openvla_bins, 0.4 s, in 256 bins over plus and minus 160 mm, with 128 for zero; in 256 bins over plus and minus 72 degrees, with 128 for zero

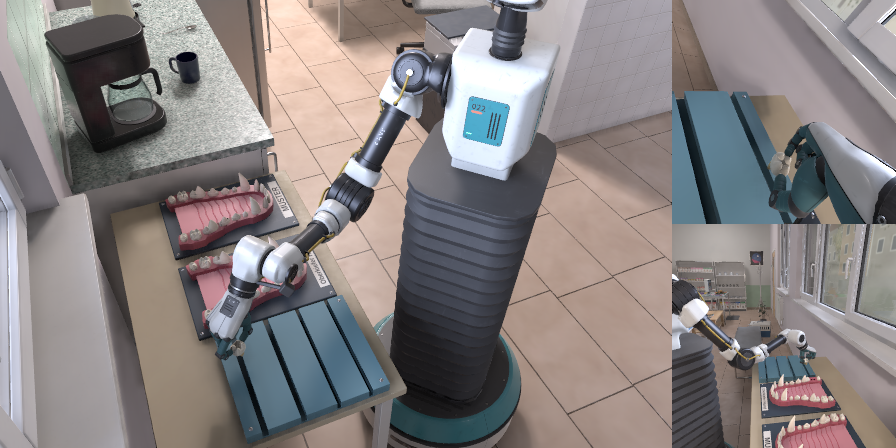R -221 275 1304, -2 74 67, -54 56 -63, 17, tips 17 25 107, 18 68 108, 7 44 64, -10 42 58, -22 41 52. Base. Camera 1145, 0 -72 -69

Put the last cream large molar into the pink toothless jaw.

105 95 164 128 89 92 5 128 128 128 128 128 128 128 128 128 128 128 128 128 128 128 128 128 128
